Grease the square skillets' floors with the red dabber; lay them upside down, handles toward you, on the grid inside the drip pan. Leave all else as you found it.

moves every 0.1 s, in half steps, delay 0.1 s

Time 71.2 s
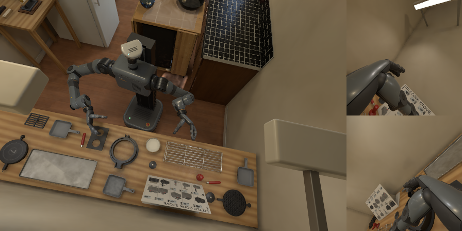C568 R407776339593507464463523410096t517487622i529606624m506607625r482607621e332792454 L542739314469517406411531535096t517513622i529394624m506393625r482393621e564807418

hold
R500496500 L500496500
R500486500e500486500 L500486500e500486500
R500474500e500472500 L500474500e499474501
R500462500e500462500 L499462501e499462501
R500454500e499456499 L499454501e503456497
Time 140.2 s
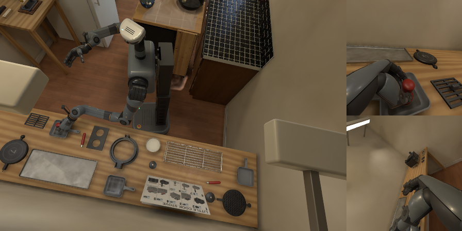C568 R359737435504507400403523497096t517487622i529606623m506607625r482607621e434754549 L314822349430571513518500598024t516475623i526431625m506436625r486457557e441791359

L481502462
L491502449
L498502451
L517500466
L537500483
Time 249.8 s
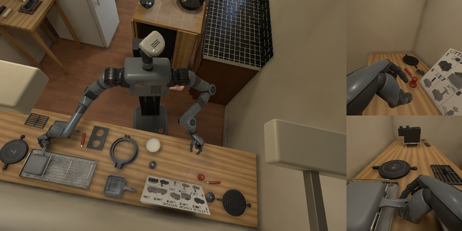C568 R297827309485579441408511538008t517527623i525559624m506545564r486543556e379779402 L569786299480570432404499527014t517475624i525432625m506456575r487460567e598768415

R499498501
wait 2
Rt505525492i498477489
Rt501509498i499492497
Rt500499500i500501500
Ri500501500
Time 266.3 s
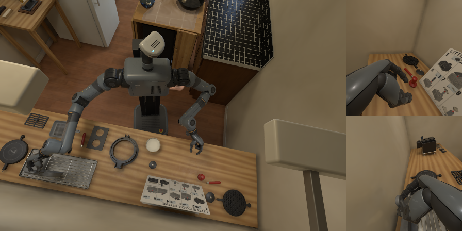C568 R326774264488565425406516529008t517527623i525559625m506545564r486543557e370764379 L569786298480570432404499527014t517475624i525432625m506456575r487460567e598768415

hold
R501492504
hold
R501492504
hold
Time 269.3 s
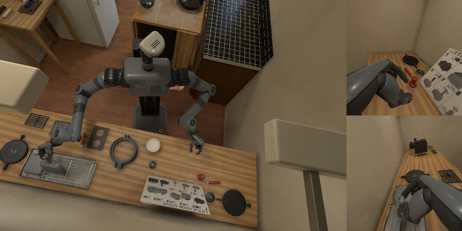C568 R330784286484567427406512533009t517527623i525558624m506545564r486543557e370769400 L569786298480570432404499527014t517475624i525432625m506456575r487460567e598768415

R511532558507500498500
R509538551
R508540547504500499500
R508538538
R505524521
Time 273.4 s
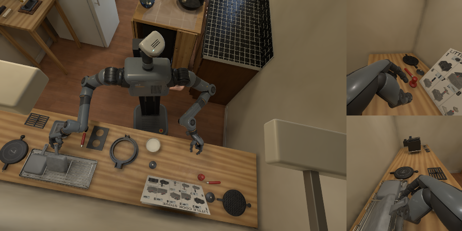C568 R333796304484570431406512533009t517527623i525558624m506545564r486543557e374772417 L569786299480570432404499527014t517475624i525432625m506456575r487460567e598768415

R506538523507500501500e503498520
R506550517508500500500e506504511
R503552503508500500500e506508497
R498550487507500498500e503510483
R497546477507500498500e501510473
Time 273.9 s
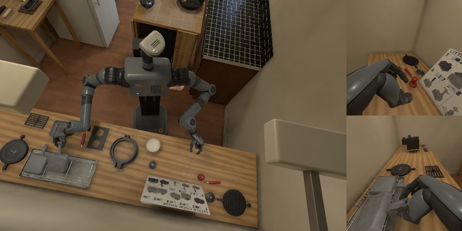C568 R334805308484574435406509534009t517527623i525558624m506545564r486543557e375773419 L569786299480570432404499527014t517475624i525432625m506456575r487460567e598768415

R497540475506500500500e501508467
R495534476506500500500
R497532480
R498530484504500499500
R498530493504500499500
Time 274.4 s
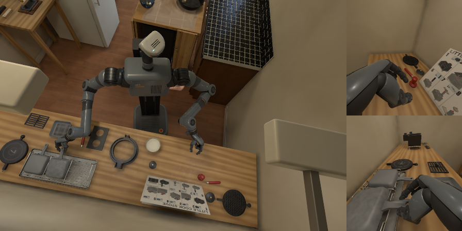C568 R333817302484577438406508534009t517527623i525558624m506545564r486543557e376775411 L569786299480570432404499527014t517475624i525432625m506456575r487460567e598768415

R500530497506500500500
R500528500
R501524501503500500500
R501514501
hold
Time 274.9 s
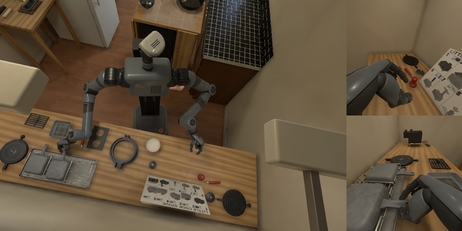C568 R333825301485579441406508535009t517527623i525558624m506545564r486543557e377777409 L569786299480570432404499527014t517475624i525432625m506456575r487460567e598768415

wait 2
R500498500
Rt504519495i498483493
Rt501500500i500499500
Rt500499500i500501500
Rt500499500i500501500
Rt500499499i500501499
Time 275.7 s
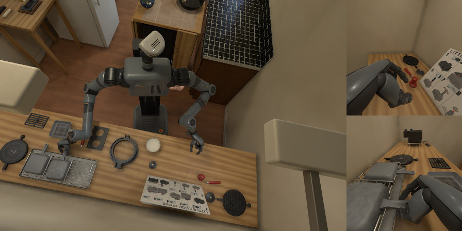C568 R333826301485580441406508535012t516525623i525560625m506545564r486543557e377777409 L569786299480570432404499527014t517475624i525432625m506456575r487460567e598768415

Rt500498500i500502500
Rt501493500i501511500m500499504r500498504
Rt501489500i502516500m500500506r500498506
Ri501515500m500500506r500498507
Rt500495500m500500506r500499505
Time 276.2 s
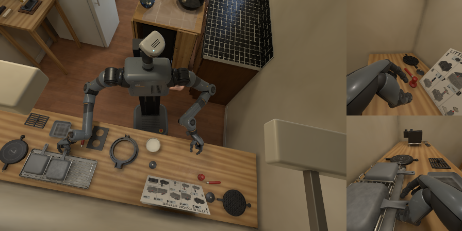C568 R333825301485580441406508535023t517518623i526571625m506544567r487541560e377777408 L569786299480570432404499527014t517475624i525432625m506456575r487460567e598768415

Rm500499505r500499504
Rm500499504
R501494504e493492504
R503482511m500500501
R503470520
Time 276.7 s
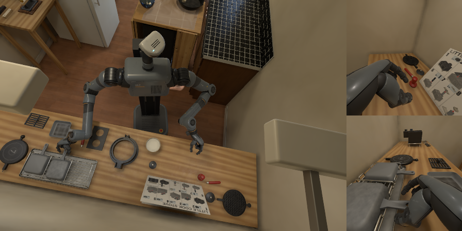C568 R333825301485580441406508535032t517513623i526579625m506543574r487540566e377777409 L569786299480570432404499527014t517475624i525432625m506456575r487460567e598768415

R505464524
R505460530
R506454537
R509452542e492480545
R509450545e494476547
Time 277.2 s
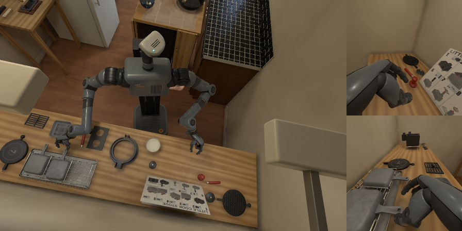C568 R334815309485580441406508535032t517513623i526579625m506544575r487540566e376774417 L569786299480570432404499527014t517475624i525432625m506456575r487460567e598768415

R506460534
R503482517
hold
R500500497
hold
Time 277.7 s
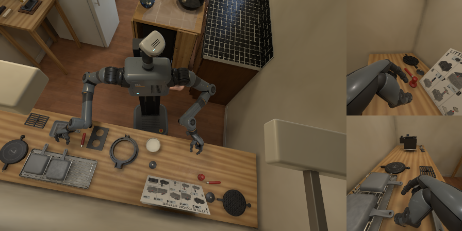C568 R336807316485580441407508535032t517513623i526579625m506544575r487540566e375770425 L569786299480570432404499527014t517475624i525432625m506456575r487460567e598768415

R503486500504492499500t500503500i500498500
R507464504513480498500t500507500i499494500m500500498r500500499
R513450507517472500500t500502500i500498500m500501500r500500501
R516450507518470498500t500499500i500501500m500500501r500500501e473456513
R514452505518470498500e473454510
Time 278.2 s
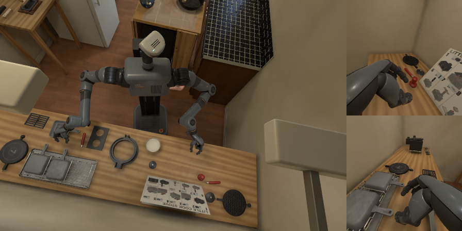C568 R338801316492584446403506523026t517517623i526575625m506544574r487540566e372766426 L569786299480570432404499527014t517475624i525432625m506456575r487460567e598768415

R513454507518470501500
R511460508520470503500
R511466511520470503500
R509474514518470504500
R506478514518470504500
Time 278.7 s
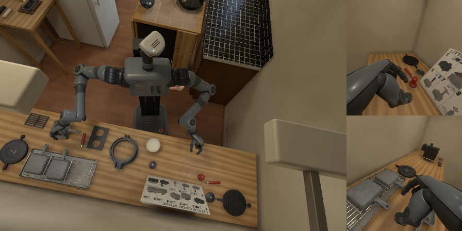C568 R341789319505592462400503496030t517515623i526578625m506544575r487540567e367755429 L569786299480570432404499527014t517475624i525432625m506456575r487460567e598768415

R504482513517470505500e490466513
R503484514516470507500
R502490516517470508500
R500494514517470508500
R499500516516470510500
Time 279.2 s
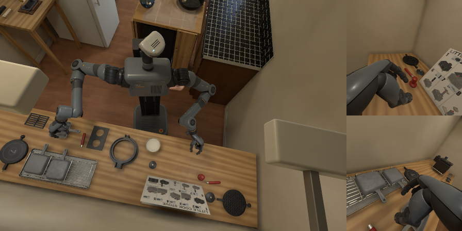C568 R343785324507598480405500468030t517515623i526578625m506544575r487540567e365747433 L569786299480570432404499527014t517475624i525432625m506456575r487460567e598768415

R496504516516470510500e506500514
R496508516514470511500e509508511
R495512514513470513500e509508511
R493518513513470513500e510512513
R492522511513470513500e509510511
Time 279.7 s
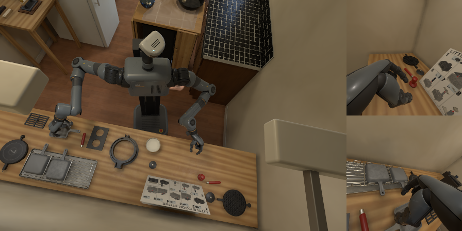C568 R342786329500600495419498442030t517515623i526578625m506544575r487540567e366746436 L569786299480570432404499527014t517475624i525432625m506456575r487460567e598768415

R492526511512470514500e509508511
R490532510510470515500e513514513
R489536509509470517500e513514513
R492542506509470517500
R490548504507472515500
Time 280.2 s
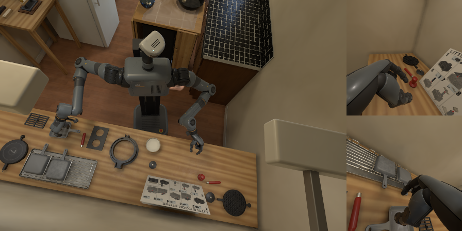C568 R339794332486599504440495420030t517515623i526578625m506544575r487540567e369749439 L569786299480570432404499527014t517475624i525432625m506456575r487460567e598768415

R489552503506472517500
R492554503504470518500
R492558503504470518500
R492546503504476513500
R496520501
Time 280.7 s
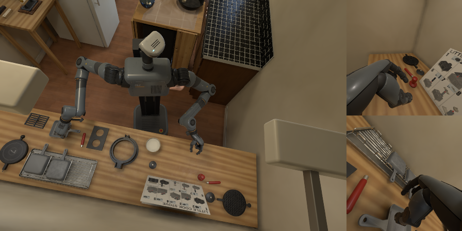C568 R335809333468595504465493407030t517515623i526578625m506544575r487540567e370749441 L569786299480570432404499527014t517475624i525432625m506456575r487460567e598768415

R500504500
hold
hold
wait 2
R497502497
hold
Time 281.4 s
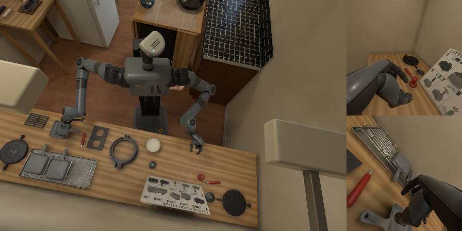C568 R335811333466594504470493405030t517515623i526578625m506544575r487540567e370750441 L569786299480570432404499527014t517475624i525432625m506456575r487460567e598768415

hold
hold
R524520524
R547542546
R542548543
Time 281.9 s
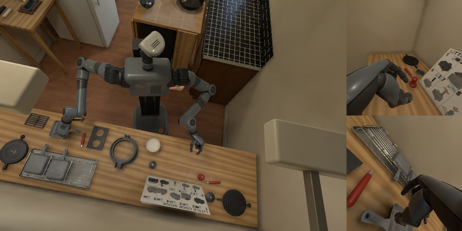C568 R337813334466594504470493405030t517515623i526578625m506544575r487540567e372751442 L569786299480570432404499527014t517475624i525432625m506456575r487460567e598768415

R524546527
R510542513
R500536503500500500500e508516497
R497530500e504512496
R499528501
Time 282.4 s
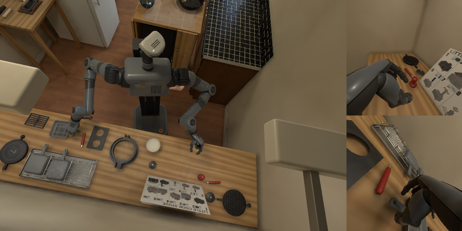C568 R343825341466594503470493405030t517515623i526578625m506544575r487540567e379757447 L569786299480570432404499527014t517475624i525432625m506456575r487460567e598768415

R500516500
hold
hold
R499498501t500503500i500497500
R499496501t500505500i500495500
R500496500
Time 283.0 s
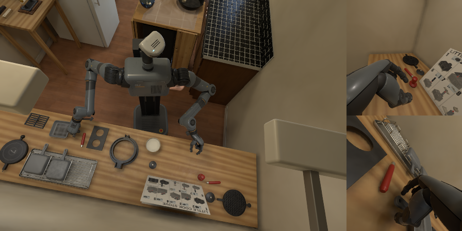C568 R342829341466594503470493405029t517515623i526577625m506544575r487540567e380759447 L569786299480570432404499527014t517475624i525432625m506456575r487460567e598768415

Rt500504500i500495500
Rt500503500i500495500
Rt500503500i500495500
Rt500503500i500495500
Rt500503500i500495500
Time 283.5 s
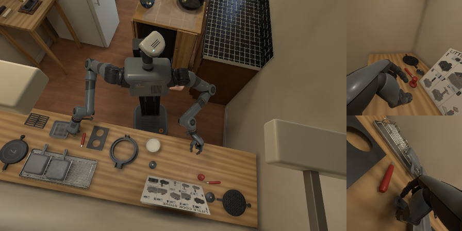C568 R342828341466594503470493405019t517521623i526569625m506544575r487540567e380759447 L569786299480570432404499527014t517475624i525432625m506456575r487460567e598768415

Rt500504500i500495500
Ri500495500
Rt500499500i500495500
R500498500i500495500
R497486500500500503500i500495500
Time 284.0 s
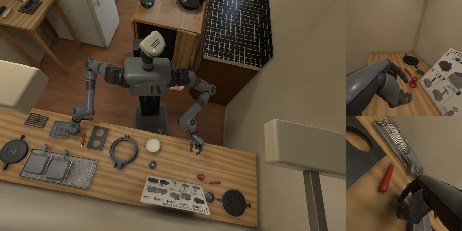C568 R342828341466594503470493405012t517524623i525561625m506544575r487540567e380759447 L569786299480570432404499527014t517475624i525432625m506456575r487460567e598768415

R494472500500502506500t500507499i499494498m500500499
R490454502500502508500t502520495i499483492m500500497r500500497
R486442503502502510500t502526492i498477488
R479438502502500510500t502517495i499486493m500500497r500500497
R472438500502500510500t502514496i499489495m500500497r500500497e492478506
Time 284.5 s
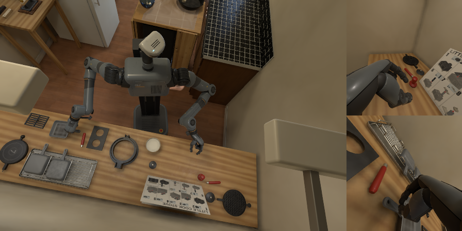C568 R340819341461592504469491405000t517537620i524547620m506544573r487540565e379755448 L569786299480570432404499527014t517475624i525432625m506456575r487460567e598768415

R466440503502500513500t500494503i501508505m500500503r500500503e506500506
R460442503502500513500t500497503e516520504
R456446505502500513500t500500502i500504503e517526500
R462458505502500510500t500503501i500499501e508516497
R480482503t500505500i500497500
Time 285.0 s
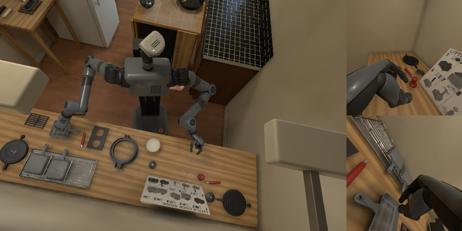C568 R330803342451587505471489405000t517535623i524554624m506544575r487540567e380756449 L569786299480570432404499527014t517475624i525432625m506456575r487460567e598768415

R494496500t500505500
Rt500505500
Rt501505498i500495498
R504514504498500493500t501500499i500499499
R510534510498500482500t500488500i501512501
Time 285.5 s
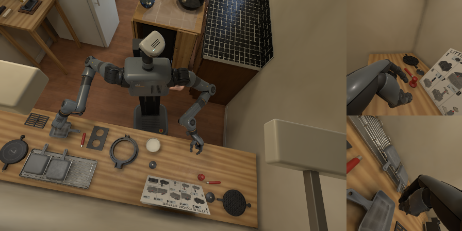C568 R327800342449586506471489405000t517540624i524551625m506544575r487540567e380756449 L569786299480570432404499527014t517475624i525432625m506456575r487460567e598768415

R513546513497500477500t500477501i502524501
R513546513497500477500t500477500i502525500
R510532510498500482500
R504514504
Rt500498500i500502500
